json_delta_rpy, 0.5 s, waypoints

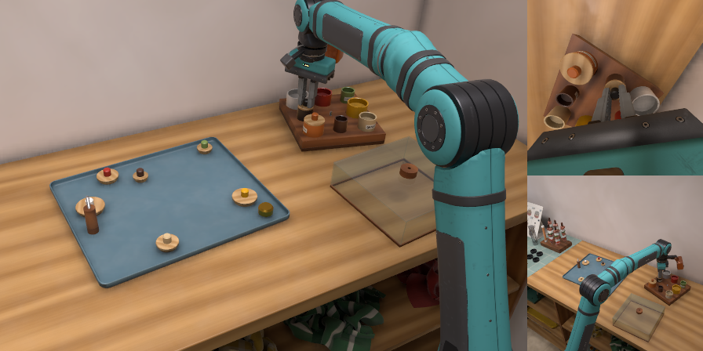R 855 159 81, 1 0 -100, 63 78 1, 15. Base. Camera -353 460 748, 80 -13 -59, -13 -99 4

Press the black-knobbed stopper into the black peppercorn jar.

{"arm": {"position": {"x": 1.6, "y": -0.4, "z": -2.1}, "rotation": {"roll": -0.2, "pitch": 1.1, "yaw": -0.1}, "grip": 0.25}, "base": {"forward": -0.2, "left": -0.1, "turn_left": 0.0}}
